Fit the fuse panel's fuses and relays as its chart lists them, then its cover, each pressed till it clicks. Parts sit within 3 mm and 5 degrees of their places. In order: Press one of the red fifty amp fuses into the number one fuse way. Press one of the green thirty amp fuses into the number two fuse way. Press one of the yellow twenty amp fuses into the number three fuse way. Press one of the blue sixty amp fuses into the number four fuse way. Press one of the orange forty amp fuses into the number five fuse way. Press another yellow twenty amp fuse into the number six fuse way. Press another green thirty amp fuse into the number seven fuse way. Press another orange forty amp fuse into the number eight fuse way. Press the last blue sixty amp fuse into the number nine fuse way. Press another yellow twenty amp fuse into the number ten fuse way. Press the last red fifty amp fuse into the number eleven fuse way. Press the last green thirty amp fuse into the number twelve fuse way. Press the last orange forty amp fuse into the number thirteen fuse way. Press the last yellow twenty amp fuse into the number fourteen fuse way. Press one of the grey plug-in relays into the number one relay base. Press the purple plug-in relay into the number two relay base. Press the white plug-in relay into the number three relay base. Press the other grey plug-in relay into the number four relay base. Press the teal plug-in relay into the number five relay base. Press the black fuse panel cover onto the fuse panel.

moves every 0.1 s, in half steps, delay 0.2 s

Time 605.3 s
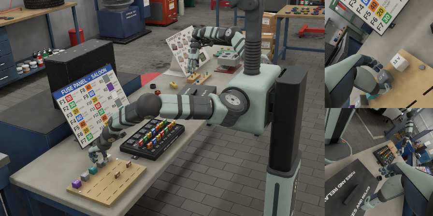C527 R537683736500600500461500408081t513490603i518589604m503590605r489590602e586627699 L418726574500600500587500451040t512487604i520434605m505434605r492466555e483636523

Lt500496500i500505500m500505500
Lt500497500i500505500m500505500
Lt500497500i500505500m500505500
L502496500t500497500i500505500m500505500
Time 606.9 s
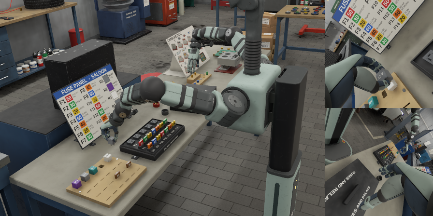C527 R537683736500600500460500408081t513490603i518589604m503590605r489590602e586627699 L433707593499600501587501451022t513479604i520444605m505444605r492466550e486622529

L558520571r500499498
L539534544
L517544517
L504532500
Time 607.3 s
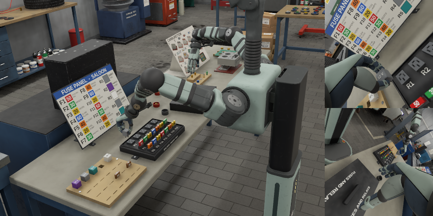C527 R537683736500600500461500408081t513490603i518589604m503590605r489590602e586627699 L447709610499600501587501451022t513479604i520444605m505444605r491465548e486620544

hold
L500498496502500502500
hold
L502498498500500500500
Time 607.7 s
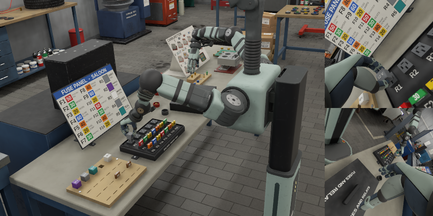C527 R537683736500600500461500408081t513490603i518589604m503590605r489590602e586627699 L449715613499600501587501451022t513479604i520444605m505444605r491464547e485623548

hold
L500502498
L498504496
L500508496498500498500
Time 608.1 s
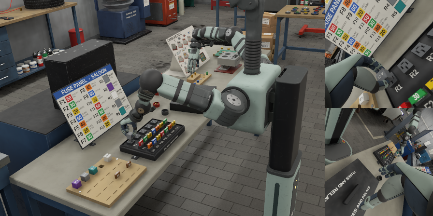C527 R537683736500600500460500408081t513490603i518589604m503590605r489590602e586627699 L449715613499600501587502451022t513479604i520444605m505444605r491464547e485623547

L500510498
L502512498
L502512498
hold
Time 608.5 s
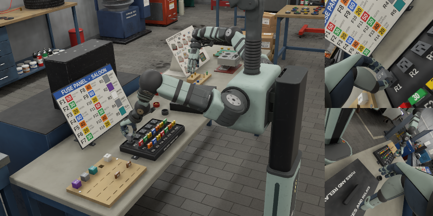C527 R537683736500600500460500408081t513490603i518589604m503590605r489590602e586627699 L448717613500600500587500451022t513479604i520444605m505444605r491464547e485624548

hold
hold
L500518496t504465484i497518493m499517492r500500501
L502528494t508452468i496527487m499525486
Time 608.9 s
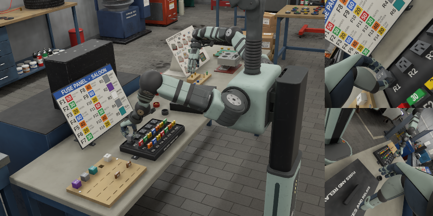C527 R537683736500600500461500408081t513490603i518589604m503590605r489590602e586627699 L449718613499600500587501451022t513479604i520444605m505444605r491464547e484624549

L502532494t508450465i496529486m499526485
L500538492t509450464i496529486m499527485
L500538492r500500499
hold
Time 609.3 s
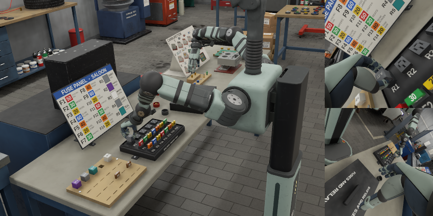C527 R538683736500600500461500408081t513490603i518589604m503590605r489590602e586627699 L449719613499600501587502451021t512478604i519444605m504444604r491464548e484626549

hold
L502530494498502498500
hold
hold
L502514494t506456475i496522491m499521490
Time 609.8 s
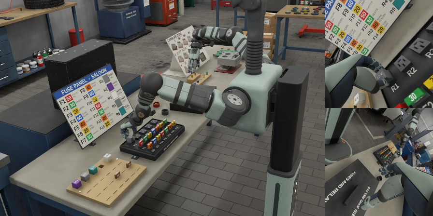C527 R538683736500600500461500408081t513490603i518589604m503590605r489590602e585627699 L448720613498600501587502451021t513479604i520446605m505446604r491464547e484627549

L502500494t501483496i499508498m500508498
L502496496t500501500i499500500m500501500
L504492496m500500499
L504472494t499499499i499499499m500499499e501494490
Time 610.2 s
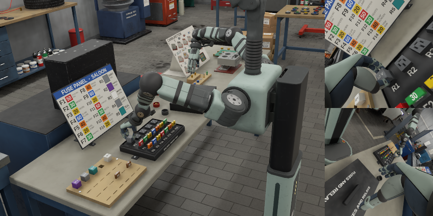C527 R537684736500600500460500408081t513490603i518589604m503590605r489590602e585627699 L448720612499600500587501451022t514480604i522445605m505445605r491464547e484626549

L499452488t500499499i500499499m500499499e507480480
L480450461t500502500i500498500m500498500e507478457
L456464432t500506500i500493501m500493501r500501502
L443482413t500508500i500490501m500490501r500501504
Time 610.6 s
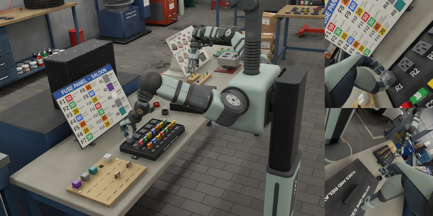C527 R537683736500600500460500408081t513490603i518589604m503590605r489590602e586627699 L448715612499600500587501450024t513481604i520444604m505444604r491464547e485623546

L436496408t500505500r500500505
L436502406i499496500m500496500r500501505
L438502405r500501504
L440502407t500499500r500501503
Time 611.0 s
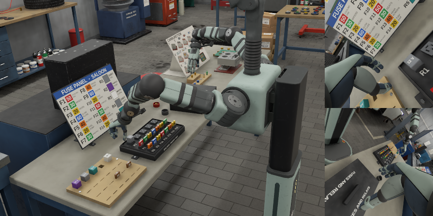C527 R537683736500600500460500408081t513490603i518589604m503590605r489590602e586627699 L437710595500600500587501450040t513488604i521435605m505435605r491465550e486622531

L438502407500498500500e501526456
L438504405r500500501
L438504405
L438502407
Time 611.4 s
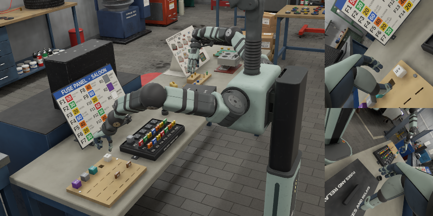C527 R537683736500600500460500408081t513490603i518589604m503590605r489590602e586627699 L423711575500600500587500451041t513488604i520434605m506434605r491466555e487626519

L441502409500500500500
L441504409
L443508411
L456534432
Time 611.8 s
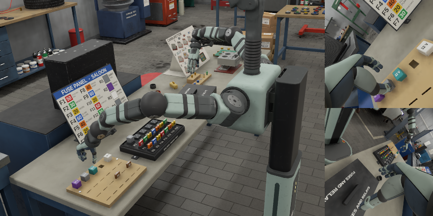C527 R537683736500600500461500408081t513490603i518589604m503590605r489590602e586627699 L409712555500600500587500451041t513487604i520434605m506434605r491466555e487631514

L474562459
L489566483
L500550494
L502526500
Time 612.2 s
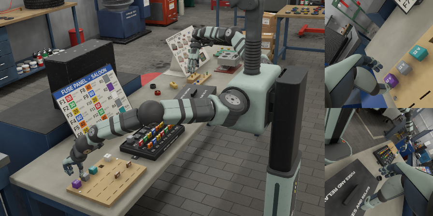C527 R537683736500600500460500408081t513490603i518589604m503590605r489590602e586627699 L399719540500600500587500451041t513487604i520434605m506434605r491466555e484641516

hold
L504498500
hold
Lt500498500i500502500m500501500
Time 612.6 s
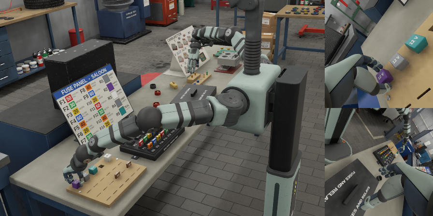C527 R537683736500600500461500408081t513490603i518589604m503590605r489590602e586627699 L398726540500600500587500451041t513487604i520434605m506434605r491466555e483646517

Lt500495500i500505500m500505500
L502500500
Li500505500m500505500
L502496500t500497500i500505500m500505500
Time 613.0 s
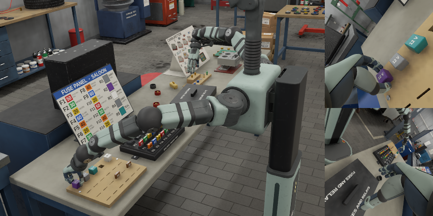C527 R537683736500600500461500408081t513490603i518589604m503590605r489590602e586627699 L399726540500600500587500451035t513485604i520437605m505437605r491466555e483646517

Lt500497500i500505500m500505500
Li500505500m500505500
Lt499497500i500505500m500505500
L504492500t500498500i500502500m500501500
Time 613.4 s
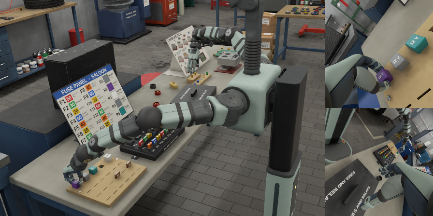C527 R537683736500600500461500408081t513490603i518589604m503590605r489590602e586627699 L398726540500600500587500451026t513482604i520443605m505442605r491466555e483646517

L504474498t501488497i500504498m500504498r500500499
L504452498t502479494i499508497m499507496r500500498
L506426504t502477493i499510497m499509496
L511410513i498511497m499511496r500500498
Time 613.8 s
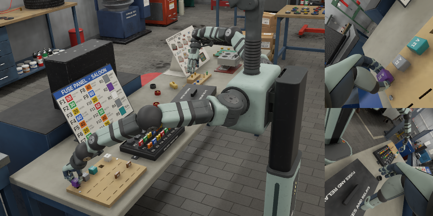C527 R537683736500600500461500408081t513490603i518589604m503590605r489590602e586627699 L398723539500600500587500451024t513481604i520444605m506444605r491466555e483644517

L530424540r500500498e515450491
L548454567r500500498
L557478581r500500498
L561492587
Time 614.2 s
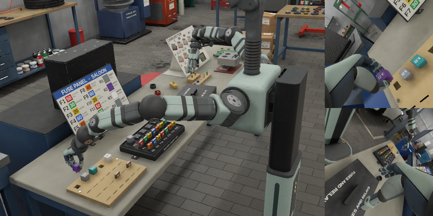C527 R537683736500600500461500408081t513490603i518589604m503590605r489590602e586627699 L403707546500600500587500451023t513480604i519444605m505445605r492466552e486633514

L561496589r500500498
L561496589
L563498588e494486528
L563498588r500499498
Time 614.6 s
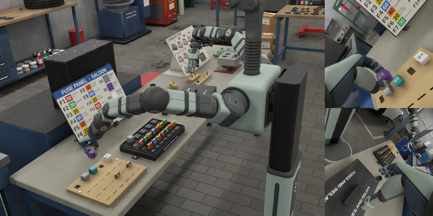C527 R537683736500600500461500408081t513490603i518589604m503590605r489590602e586627699 L415706565500600500587500451022t513480604i519444605m505445605r492466550e489626515

L561498587
L561498587
L561498589
L561498589r500499499
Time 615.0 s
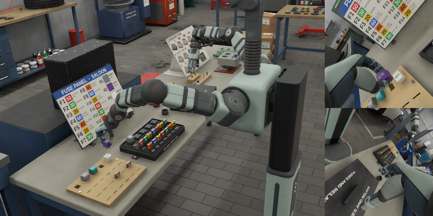C527 R537683736500600500461500408081t513490603i518589604m503590605r489590602e586627699 L428705584500600500587500451022t513480604i519444605m505445605r491465548e488622522

L561496589502500502500
L561498587
L561498587e503496578
L559500585e505502580
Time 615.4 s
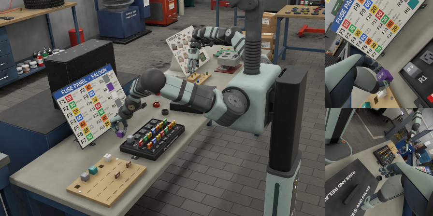C527 R537683736500600500461500408081t513490603i518589604m503590605r489590602e586627699 L442705604499600501587501451022t513480604i519444605m505445605r491464547e487618536

L552516573
L541534558
L524546533
L508546508
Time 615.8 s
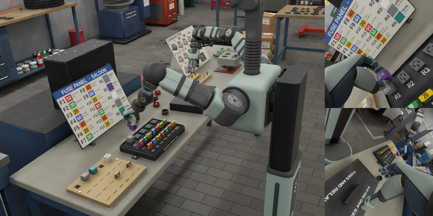C527 R537683736500600500461500408081t513490603i518589604m503590605r489590602e586627699 L453707621499600501587501451022t513480604i519444605m505445605r491464547e488618552

L500528496
hold
hold
L502498498
